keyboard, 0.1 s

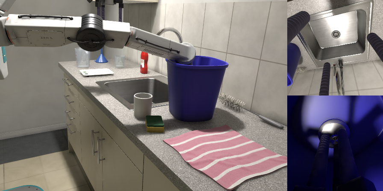R 209 400 1042, 13 99 3, 97 -13 22, 20. L -186 61 1338, 0 100 0, -48 0 88, 116. Camera 1342, 1 32 95, 100 -4 0

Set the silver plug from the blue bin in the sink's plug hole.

R> r13 x10
